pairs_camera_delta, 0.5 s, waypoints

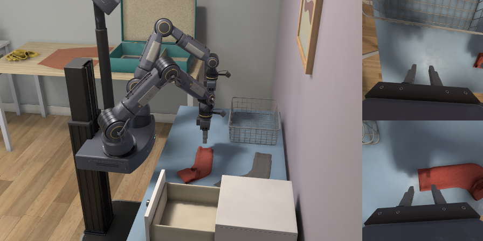R 122 92 2030, 0 92 39, -13 39 -91, 46. L 170 -122 2237, 1 88 47, -13 46 -88, 33. Base. Camera 1892, -1 -88 -47

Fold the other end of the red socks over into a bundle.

R: position x=+0 y=+50 z=+24 rotation rx=-0.1 ry=+0.0 rz=+0.1 | L: position x=+0 y=+0 z=+0 | base forward=+0 left=+0 turn_left=+0.0
